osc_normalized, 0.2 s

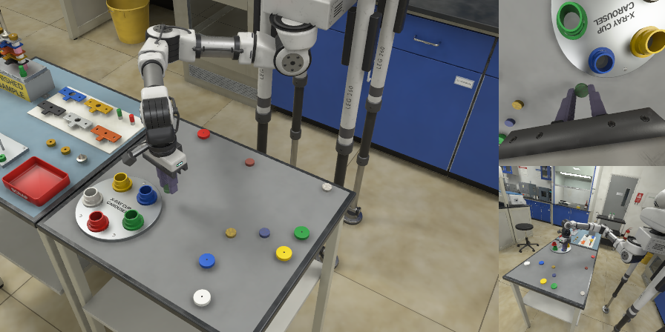R 742 -64 66, 0 0 -100, -19 -98 0, 24. Base. Camera 1393 579 972, -62 -39 -69, -53 85 0

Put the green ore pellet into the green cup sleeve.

[0.271, -0.078, 0.041, 0.000, 0.000, 0.000, 0.60, 0.000, 0.000, 0.000]
